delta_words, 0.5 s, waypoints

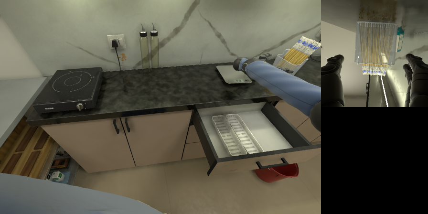R 731 438 810, 98 7 16, -16 0 99, 152, tips 0 -92 177, 15 90 178, -15 91 178. Base. Camera 1362, 0 71 70, 100 0 0

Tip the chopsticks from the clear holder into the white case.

R right 50 down 15 away 11 tipaway 0 close 1i500500500m500500501
